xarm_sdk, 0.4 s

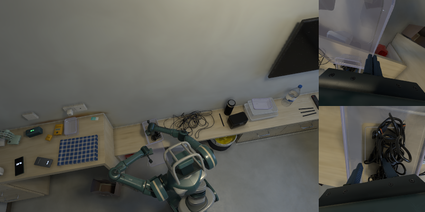R 595 -1 44, 16 4 -99, 2 -100 -4, 54. L 375 146 192, 14 -4 -99, 24 97 0, 1. Base. Camera -224 236 1998, 46 -21 -86, -51 -86 -7
right.set_servo_cartesian([595.0, -0.9, 44.1, -177.8, -9.5, 1.0])
right.set_gripper_position(421)
left.set_servo_cartesian([374.9, 146.1, 192.2, -179.9, 8.5, 165.9])
left.set_gripper_position(10)
base.move(0.0, 0.0, 0.0)

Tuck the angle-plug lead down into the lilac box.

right.set_servo_cartesian([595.1, -1.0, 37.5, -177.7, -9.5, 1.0])
left.set_servo_cartesian([374.9, 146.1, 192.1, -179.8, 8.5, 165.9])
left.set_gripper_position(3)
base.move(0.1, 0.0, 0.0)
